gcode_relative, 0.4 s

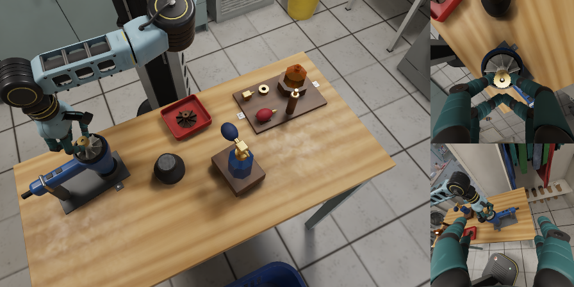R 415 -281 411, 58 56 -60, 44 -83 -34, 112, tips 19 -66 131, 19 66 131, -19 66 131, -19 -66 131. L 514 -35 190, 0 0 -100, 100 -5 0, 17, tips 19 16 130, 19 -17 130, -19 -4 126, -19 6 126. Base. Camera 833 353 824, -46 -6 -89, -7 100 -4

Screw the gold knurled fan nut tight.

T2 G91 G1 X-10.7 Y10.1 Z-0.1 A-0.1 B0.0 C-48.4 S2.3
T2 M100 (middle) 0.0 -0.6 1.4
T2 M100 (ring) 0.0 0.5 1.3
